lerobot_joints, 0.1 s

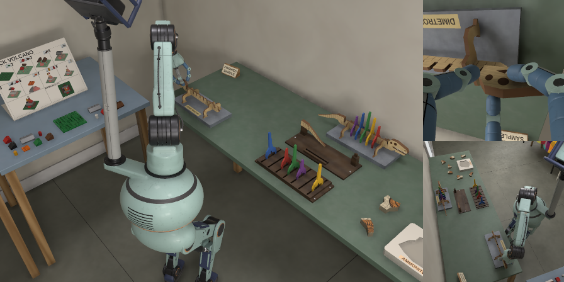R joints -31 35 77 -22 70 8, 486 223 86, 0 -30 -95, 85 51 -16, 36, tips 0 -26 147, 23 13 146, -23 13 147. Torso joints 198. Base. Camera -1156 -811 1282, 68 37 -64, 44 -90 -5
{"j1.pos": -31.1, "j2.pos": 34.6, "j3.pos": 76.9, "j4.pos": -21.7, "j5.pos": 70.3, "j6.pos": 8.3, "grip.pos": 25, "thumb_x.pos": 0.0, "thumb_y.pos": -25.7, "thumb_z.pos": 146.9, "index_x.pos": 22.7, "index_y.pos": 12.9, "index_z.pos": 146.3, "middle_x.pos": -22.6, "middle_y.pos": 12.9, "middle_z.pos": 146.6, "t1.pos": 198.2, "forward.pos": 0.0, "left.pos": 0.0, "turn_left.pos": 0.0}

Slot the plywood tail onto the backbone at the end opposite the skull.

{"j1.pos": -31.1, "j2.pos": 32.5, "j3.pos": 75.7, "j4.pos": -21.2, "j5.pos": 73.6, "j6.pos": 7.3, "grip.pos": 25, "thumb_x.pos": 0.0, "thumb_y.pos": -25.7, "thumb_z.pos": 146.9, "index_x.pos": 23.2, "index_y.pos": 12.8, "index_z.pos": 146.4, "middle_x.pos": -22.6, "middle_y.pos": 13.1, "middle_z.pos": 146.1, "t1.pos": 198.2, "forward.pos": -0.1, "left.pos": 0.1, "turn_left.pos": 0.0}
